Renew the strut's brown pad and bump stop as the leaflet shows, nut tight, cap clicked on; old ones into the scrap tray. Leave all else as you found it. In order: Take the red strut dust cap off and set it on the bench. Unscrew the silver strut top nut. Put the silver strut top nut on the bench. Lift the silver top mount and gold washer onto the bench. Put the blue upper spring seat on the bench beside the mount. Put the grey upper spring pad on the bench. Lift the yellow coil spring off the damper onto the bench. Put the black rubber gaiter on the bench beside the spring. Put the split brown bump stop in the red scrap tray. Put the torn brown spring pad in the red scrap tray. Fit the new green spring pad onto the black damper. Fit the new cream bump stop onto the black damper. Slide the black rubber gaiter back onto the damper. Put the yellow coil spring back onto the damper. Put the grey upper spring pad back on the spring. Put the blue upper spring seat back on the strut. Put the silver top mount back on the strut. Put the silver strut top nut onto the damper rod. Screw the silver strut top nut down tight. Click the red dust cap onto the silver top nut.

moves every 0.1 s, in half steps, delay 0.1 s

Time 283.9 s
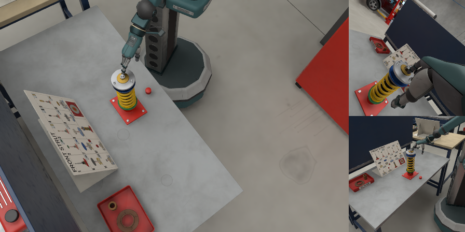C567 R467771418488597480448477417057t515496625i514593626m506544575e524678517

R501500471500496500500i502507499
R491500473i501511498
R485502476500500500500i501516498
R478504482500502500500i500522497
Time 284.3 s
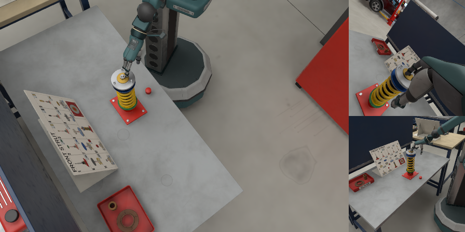C567 R468770414489597481450478416052t515496625i517583627m506544575e523679514

R476506490i500528496
R471508499502504500500i500533494
R471508508i499538492
R474508513502506498500i497540490
